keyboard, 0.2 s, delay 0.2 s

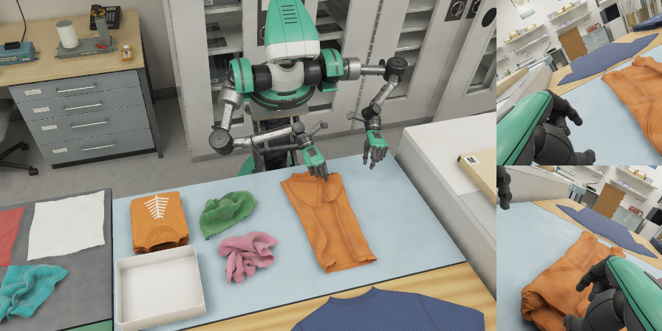R 301 1229 1147, 32 93 -21, 25 -29 -92, 22, tips 15 21 124, 15 73 126, 6 43 74, -10 40 66, -21 39 59. L 481 1175 1163, -15 89 -44, -21 40 89, 24, tips 15 -20 125, 15 -74 126, 6 -44 74, -10 -40 66, -22 -39 59. Base. Camera 2077, 0 71 70, 100 1 0

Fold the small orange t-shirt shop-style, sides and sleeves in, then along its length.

R> d1 f6 s4 x1 L> d4
